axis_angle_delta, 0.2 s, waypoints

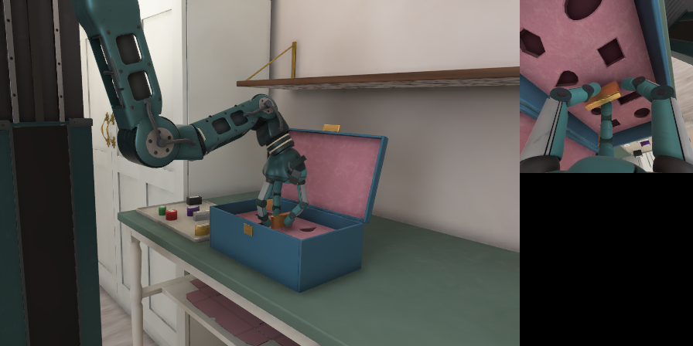R 269 330 96, -9 3 -100, -99 -10 8, 34, tips 0 -19 152, 30 18 153, -18 11 152. Base. Camera 605 -486 349, -42 89 -17, 90 43 2

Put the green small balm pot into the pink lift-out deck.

position: 0.0 -0.1 0.9; gripper: 3.4; thumb: 0.0 0.0 0.0; index: 0.0 0.0 0.0; middle: 0.0 0.1 0.0
base: 0.0 0.0 0.0
